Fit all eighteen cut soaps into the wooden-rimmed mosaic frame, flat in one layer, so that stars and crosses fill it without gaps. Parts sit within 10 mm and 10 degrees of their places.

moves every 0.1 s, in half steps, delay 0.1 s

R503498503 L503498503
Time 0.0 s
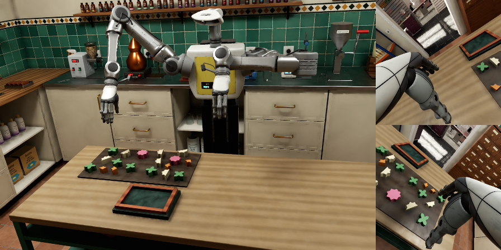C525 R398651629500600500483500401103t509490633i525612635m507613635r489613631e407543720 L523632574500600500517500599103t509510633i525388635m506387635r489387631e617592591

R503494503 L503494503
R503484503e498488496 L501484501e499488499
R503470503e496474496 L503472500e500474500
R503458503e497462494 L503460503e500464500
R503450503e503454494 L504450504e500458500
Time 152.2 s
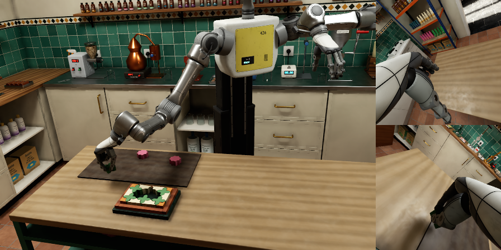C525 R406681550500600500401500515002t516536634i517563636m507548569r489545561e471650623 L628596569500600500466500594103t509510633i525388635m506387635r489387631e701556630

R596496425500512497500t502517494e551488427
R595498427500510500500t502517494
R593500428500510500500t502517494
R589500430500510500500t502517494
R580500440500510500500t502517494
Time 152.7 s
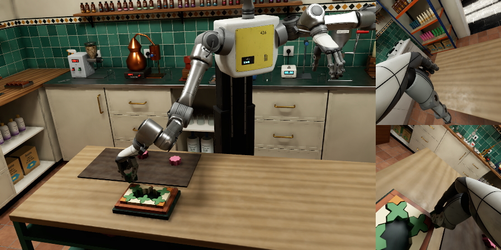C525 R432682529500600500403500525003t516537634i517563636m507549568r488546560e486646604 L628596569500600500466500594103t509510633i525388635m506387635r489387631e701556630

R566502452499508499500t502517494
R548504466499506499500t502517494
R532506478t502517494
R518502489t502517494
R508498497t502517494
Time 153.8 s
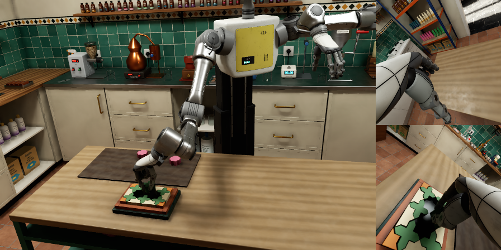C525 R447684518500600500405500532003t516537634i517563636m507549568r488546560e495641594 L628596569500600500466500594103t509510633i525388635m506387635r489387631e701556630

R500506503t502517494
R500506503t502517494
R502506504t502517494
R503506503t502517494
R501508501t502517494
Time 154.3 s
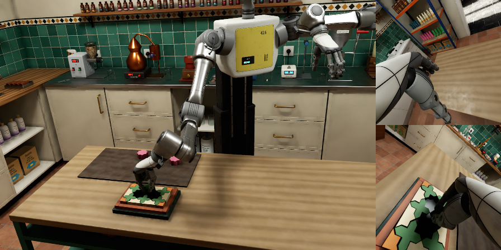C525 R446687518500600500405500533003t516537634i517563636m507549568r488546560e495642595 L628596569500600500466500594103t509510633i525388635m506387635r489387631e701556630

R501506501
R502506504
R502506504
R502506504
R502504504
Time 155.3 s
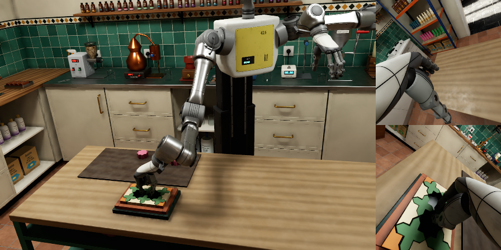C525 R446691518500600500405500532003t516536634i517563636m507549568r488546560e496642595 L628596569500600500466500594103t509510633i525388635m506387635r489387631e701556630

hold
Rt501509498i501491497
R501500501500502500500t500501500i500500501
Rt500499500i500501500
R502500504500500500500
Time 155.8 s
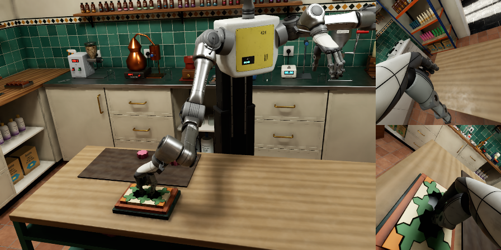C525 R447692518500600500406500533005t516535634i517564637m507549568r488546560e496642594 L628596569500600500466500594103t509510633i525388635m506387635r489387631e701556630

R500498503500498500500t500499500i500500499
Ri500501500
Rt499496500i499505500m500500501r500500501
R502494504t499493499i499508499m500501504r500498505
R503480506t499494500i499506500m500498507r501497507
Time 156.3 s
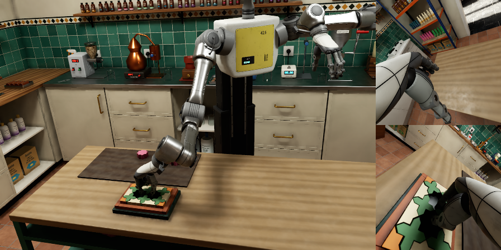C525 R446692518500600500405500532011t515531634i517568636m507549569r488546561e496642595 L628596569500600500466500594103t509510633i525388635m506387635r489387631e701556630

R505464510t500498500m500496506r501497507
R513460533t500501500m500498506r501499506
R524464563500502500500t500502500m499500506r500500504
R535472592m499502504
R541482612m500500502r500500502e530564579
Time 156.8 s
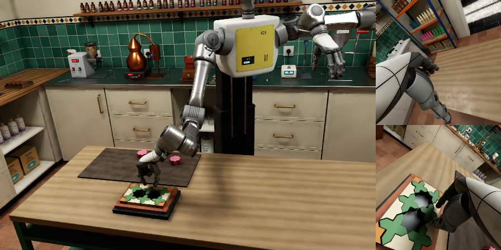C525 R451683530500600499406500533013t515530634i516572636m507547579r489543570e497651606 L628596569500600500466500594103t509510633i525388635m506387635r489387631e701556630

R544492620501502499500m500500501r500500501e567562575
R544496620m500500501e581554572
R545500623504504501500e567546578
R543504621504504501500e560538583
R541506617e560530583
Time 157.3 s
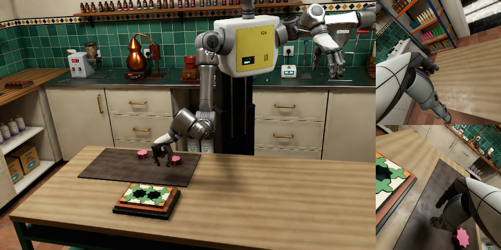C525 R463682563500600498406501535013t515530634i516572636m507547580r489543571e514667630 L628596569500600500466500594103t509510633i525388635m506387635r489387631e701556630

R540510607503502500500e556522581
R533516591e541516573
R527518571503502500500e522510564
R518518549e505506548
R510518531e497504533
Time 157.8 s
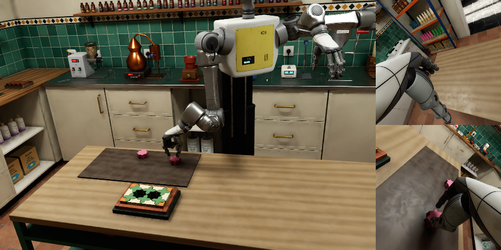C525 R471686585500600499407500536013t515530634i516572636m507547580r489543571e523671650 L628596569500600500466500594103t509510633i525388635m506387635r489387631e701556630

R505510515e498502514
Re497500500
hold
hold
Rt500497500i500503499
Rt499493500i500506499
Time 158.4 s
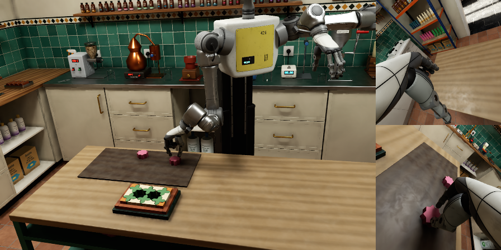C525 R472687586500600500407500536013t515530634i516572636m507547580r489543571e523671653 L628596569500600500466500594103t509510633i525388635m506387635r489387631e701556630

Rt499490500i500509500
Rt498489500i500511500
Ri500508500
Rt499495500
hold
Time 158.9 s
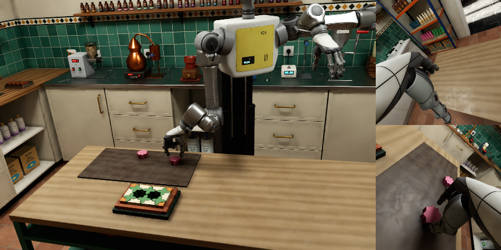C525 R472687586500600500407500536032t513517634i516585635m507547580r489543571e523671653 L628596569500600500466500594103t509510633i525388635m506387635r489387631e701556630

hold
R500504503
R500512503e493500505
R500520503e483500512
R500526503e483500512
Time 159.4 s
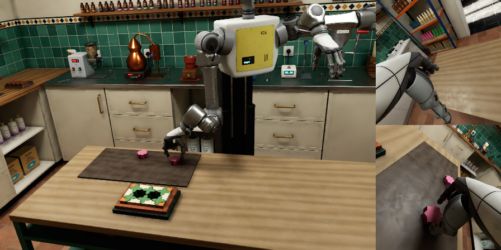C525 R472690586500600500407500536034t513516634i516585635m507547580r489543571e521671654 L628596569500600500466500594103t509510633i525388635m506387635r489387631e701556630

R500520503
R501508501
hold
hold
hold
Rt501505500i500497500
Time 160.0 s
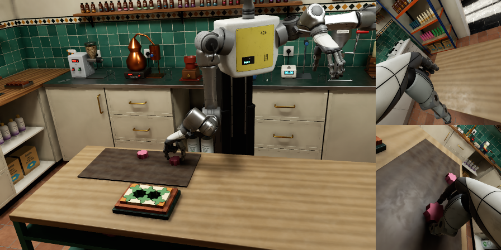C525 R472693586500600500407500536034t513516634i516585635m507547580r489543571e520672656 L628596569500600500466500594103t509510633i525388635m506387635r489387631e701556630

Rt501506500i500495500
Rt501506500
Ri500496500
Rt501503500i500496500
Rt500499500i499500500
Rt500505499i500494499m500500499r500500499
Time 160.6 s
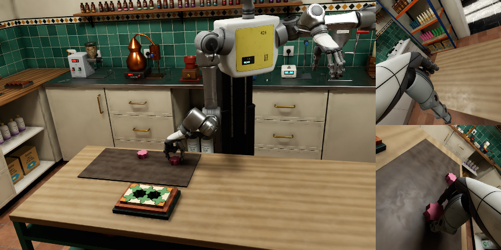C525 R472693586500600500407500536026t514522634i516581635m507547580r489543571e520672656 L628596569500600500466500594103t509510633i525388635m506387635r489387631e701556630

Rt500512498i501488498m500500497r500500497
Rt501517497i502483497m500500496
Rt501516497r500500497
R500488503t501518496i502483496m500500497r500500497
R499470501t501518496m500500497r500500497e506498481
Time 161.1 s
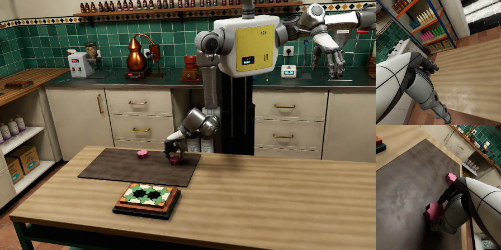C525 R472692586500600500407500536023t514523634i516578635m507547576r489543567e520672656 L628596569500600500466500594103t509510633i525388635m506387635r489387631e701556630

R492456488500498500500t501517496m500500497r500500497e511496459
R483450465500494500500t501517496m500500497r500501497e505492436
R469456433500488500500t501517496m500500497r500501497e483488419
R454470403500482500500t501517496m500500497r500501497
R445482386500478500500t501517496m500500497
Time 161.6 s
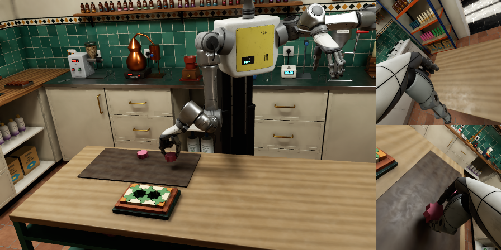C525 R465681572501600500404501528023t514523634i516578635m507547571r489544563e517669638 L628596569500600500466500594103t509510633i525388635m506387635r489387631e701556630

R443488382499478501500t501517496m500501497r500501498
R443494382499478501500t501517497
R444496383497476500500t501517497m500501499r500502499
R446496385496476502500t501517497
R447498389496478502500t501518496e451452430
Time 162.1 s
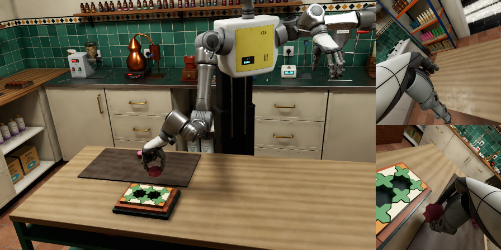C525 R449680539501600501400501506024t514523634i517578635m507548568r489546560e503658615 L628596569500600500466500594103t509510633i525388635m506387635r489387631e701556630

R454502403496482502500t501518496
R461504421496484502500t501518496
R474504443496488502500t501518496
R483504462496492502500t501518496
R492504479t501518496
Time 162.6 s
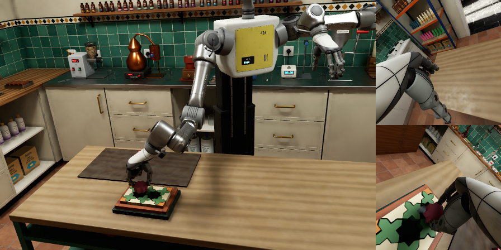C525 R440682518500600501400501494024t514523634i517578635m507548568r489547560e495648601 L628596569500600500466500594103t509510633i525388635m506387635r489387631e701556630

R497500494497498500500t501518496
Rt501518496
Rt501518496
Rt501518496
R500500503499502501500t501518496
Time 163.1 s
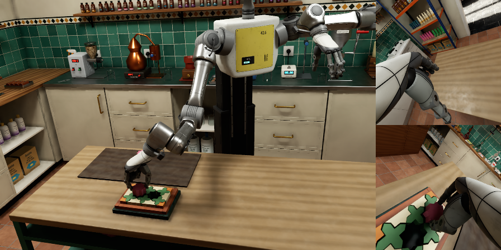C525 R439683517500600500400500493024t514523634i517578635m507548568r489547560e495647601 L628596569500600500466500594103t509510633i525388635m506387635r489387631e701556630

R499502501499506501500t502518496
R499504501500506500500t502518496
R500506503t502518496
R503506503t502518496
R503506503t502518496
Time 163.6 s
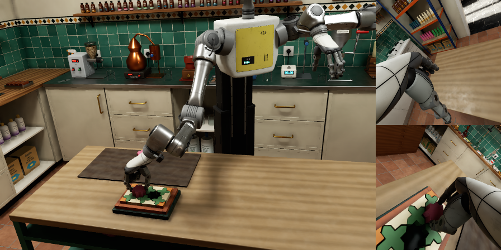C525 R439685517500600500400500496024t514523634i517578635m507548568r489547560e495647600 L628596569500600500466500594103t509510633i525388635m506387635r489387631e701556630

R500508503t502518496
R500508503t502518496
R503506503t502518496
R503500503t502518496
Rt501517496
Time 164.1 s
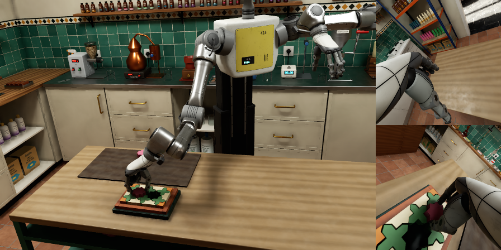C525 R439687517500600500400500496024t514523634i517578635m507548568r489547560e495647601 L628596569500600500466500594103t509510633i525388635m506387635r489387631e701556630

Rt501517496
Rt501517496
Rt501509499i501492499
Rt500500501i500500501
Rt500499500i500501500
R500500503
Rt500500499i500501499
Rt500499500i500502500
Rt499496500i500506500m500500501
Rt499494500i500508501m500499506r500498505
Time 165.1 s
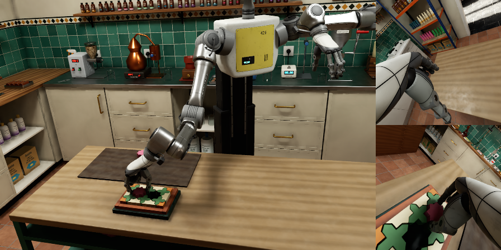C525 R439687517500600500400500496027t514520634i516580635m507548568r489547560e495647601 L628596569500600500466500594103t509510633i525388635m506387635r489387631e701556630

R500490506t499494500i500508501r500497507
R500476511t499495500i500507501m500500507r500498508
R500472530500504500500t500499500i500501500m500500506r500499506
R497478560500508500500t500501500i500497500m500500506
R492486591500510500500r500500502
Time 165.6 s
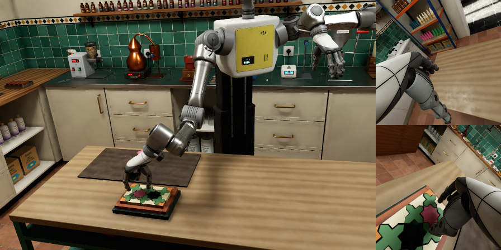C525 R439683521500600500400500498037t513514634i516589636m507547577r489544569e495651605 L628596569500600500466500594103t509510633i525388635m506387635r489387631e701556630

R489492615500512500500r500500501
R488496628501516499500t500501500r500500501e499544581
R488498631501516499500
R490500629503516500500
R490500629503516500500
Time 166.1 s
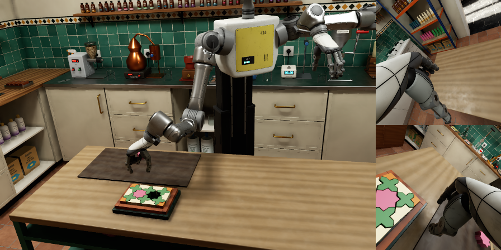C525 R435682553500600499401500511034t513516634i516586636m507547580r489544571e497663628 L628596569500600500466500594103t509510633i525388635m506387635r489387631e701556630

R490500629503516500500
R490500629503516500500e506522582
R488502628503516500500e508518583
R488506622501516499500e513514577
R490512608501514499500e515510569
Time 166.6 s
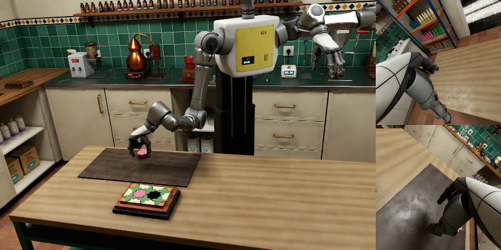C525 R432682588500600499403500525034t513516634i516586636m507547580r489544571e500669652 L628596569500600500466500594103t509510633i525388635m506387635r489387631e701556630

R494516587503510500500e516508559
R495518564503508500500e514504543
R499516543e511502529
R500510524500504500500
hold
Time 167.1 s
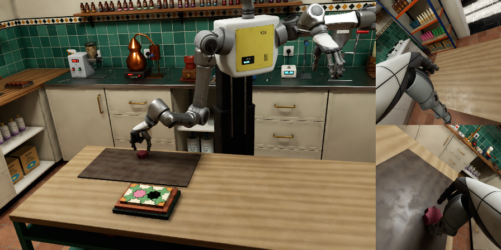C525 R431687606501600500405501532034t513516634i516586636m507547580r489544571e504670663 L628596569500600500466500594103t509510633i525388635m506387635r489387631e701556630

R499500504
hold
hold
hold
R503508503
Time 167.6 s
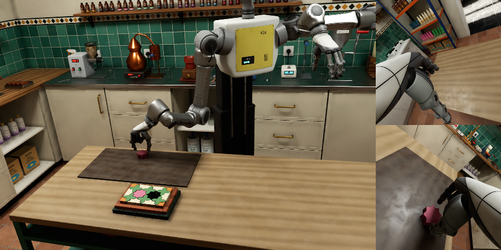C525 R430687607501600500406501533034t513516634i516586636m507547580r489544571e503670663 L628596569500600500466500594103t509510633i525388635m506387635r489387631e701556630

R503516503
R500522503
R500524503
R501514501
R501502501
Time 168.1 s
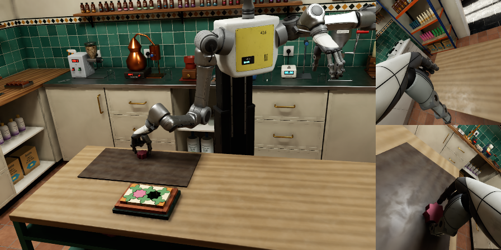C525 R431693607501600500406501533034t513516634i516586636m507547580r489544571e505671664 L628596569500600500466500594103t509510633i525388635m506387635r489387631e701556630

hold
hold
Rt500502500i500496500
Rt501503500i500495499
Ri500494499
Rt501503500i500494500
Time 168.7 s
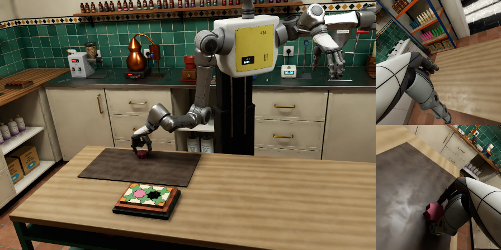C525 R431693607501600500406501533029t513518634i517581635m507547580r489544571e505671665 L628596569500600500466500594103t509510633i525388635m506387635r489387631e701556630

Rt501503500
Rt501503500i500496500
Rt500501500i500498500
Rt500507499i500492498m500500499r500500499
Rt501513498i501486497m500500496r500500497
Rt501517497i502482496
R500490503t501517497i502484496m500500497r500500497
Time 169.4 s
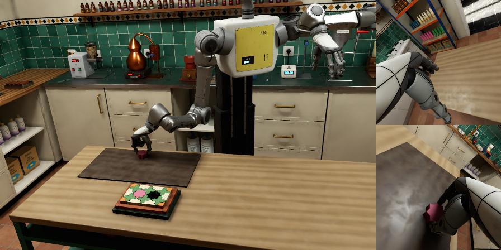C525 R431693607501600500406501533025t514520634i516576635m507547578r489544569e505671665 L628596569500600500466500594103t509510633i525388635m506387635r489387631e701556630

R500472503t501519496i502483496m500500497r500500497
R504458490500498500500t501519496m500500497r500500497
R509450467500496500500t501518496m500500497r500500497
R516454436500492500500t501518497m500500497r500501497e477496446
R523468407500488500500t501518497m500500497r500501497
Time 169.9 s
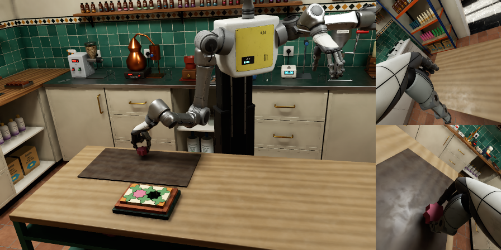C525 R432684601500600499405501531024t514521634i516576635m507547573r489544565e502670657 L628596569500600500466500594103t509510633i525388635m506387635r489387631e701556630

R528480390500486500500t501518497m500500497r500501497
R531488384500484500500t501518497m500500497
R531492384500484500500t501518496m500501497r500501498e495484420
R529494386499486501500t501518496e496480422
R528496384497486500500t501518496r500501499e501476422
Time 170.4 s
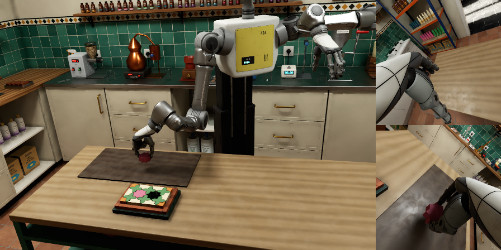C525 R440680570500600501402500518024t514521634i516576635m507548568r489545561e500666635 L628596569500600500466500594103t509510633i525388635m506387635r489387631e701556630

R529496383497484500500t500518497e504472419
R531498384497484500500t500518497e505470421
R531498384497484500500t500518497r500501500e505466421
R531498387497486500500t500518496e507462422
R528500393497486500500t500518496
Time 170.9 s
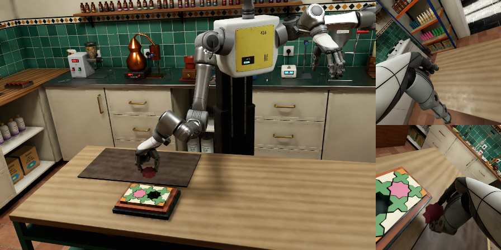C525 R448680537500600501400500503025t514521634i516576635m507548568r489546560e501657613 L628596569500600500466500594103t509510633i525388635m506387635r489387631e701556630

R525502406497486500500t500518496
R521504421497490500500t500518496
R516504441496492499500t500518496
R511506464496494499500t500518496
R506504481497496500500t500518496
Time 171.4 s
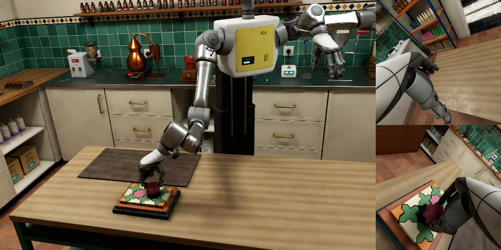C525 R453682515501600501400501494025t514521634i516576635m507548568r489547560e503648599 L628596569500600500466500594103t509510633i525388635m506387635r489387631e701556630

Rt500518496
Rt500518496
R503498503t500518497
Rt500518497
R500498503t500518496
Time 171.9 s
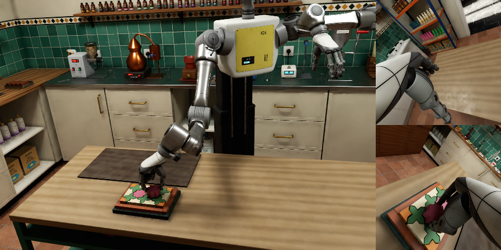C525 R454683513500600500400500493025t514521634i516576635m507548568r489547560e503648599 L628596569500600500466500594103t509510633i525388635m506387635r489387631e701556630

R500500503t500518496
R500504503t500518496
R500506503t500518496
R500508503t500518496
R500508503t500518496
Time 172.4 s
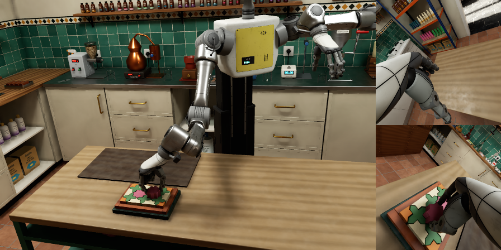C525 R453685513500600500400500493025t514521634i516576635m507548568r489547560e503648599 L628596569500600500466500594103t509510633i525388635m506387635r489387631e701556630

R502508504t499518496
R502508504t499517496
R501504501t499517496
R501500501t499518496
Rt499518497
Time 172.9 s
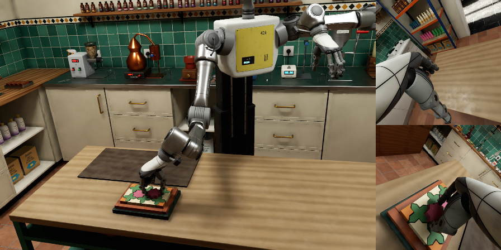C525 R453687513500600500400500493025t514521634i516576635m507548568r489547560e503648599 L628596569500600500466500594103t509510633i525388635m506387635r489387631e701556630

Rt499518497
Rt499518497
Rt499509498i501491498
Rt500500499i500500501
Ri500501500
